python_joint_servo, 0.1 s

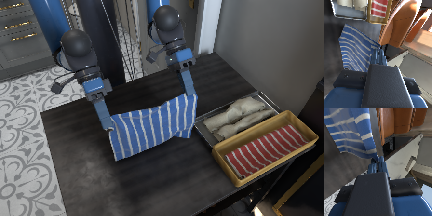R joints -5 8 127 -4 -92 -86, 571 -184 245, 68 0 -73, 73 0 68, 10. L joints -22 12 122 -15 -92 105, 572 81 246, 69 0 -73, 73 0 69, 3. Torso joints 650. Base. Camera 1011 -237 790, -58 30 -76, 46 89 -1
right.servo_j([-0.094, 0.142, 2.212, -0.065, -1.601, -1.504])
right.gripper.move(0.010)
left.servo_j([-0.379, 0.202, 2.130, -0.255, -1.612, 1.841])
left.gripper.move(0.003)
torso.move(0.650)
base.move(0.000, 0.000, 0.000)

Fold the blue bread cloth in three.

right.servo_j([-0.093, 0.167, 2.142, -0.063, -1.564, -1.503])
right.gripper.move(0.009)
left.servo_j([-0.361, 0.226, 2.061, -0.241, -1.574, 1.839])
left.gripper.move(0.005)
